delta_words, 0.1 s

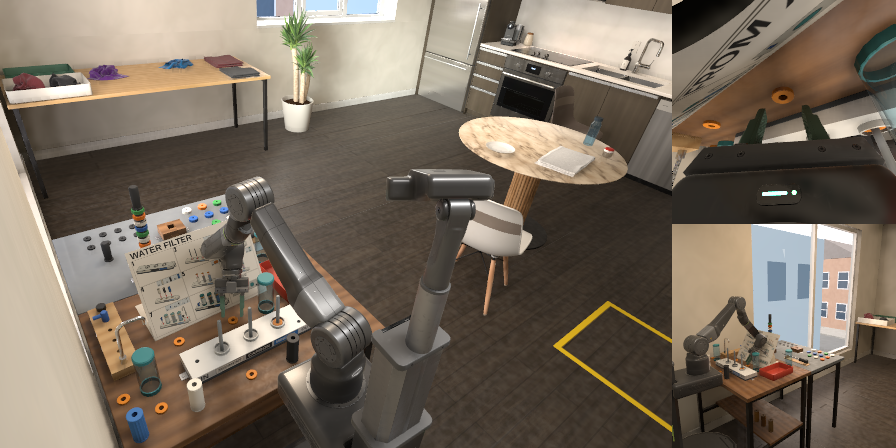R -268 1102 1048, 7 84 -54, 99 0 13, 50. Base. Camera 1141, 4 56 83, 100 -8 0

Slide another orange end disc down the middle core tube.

R down 18 close 2
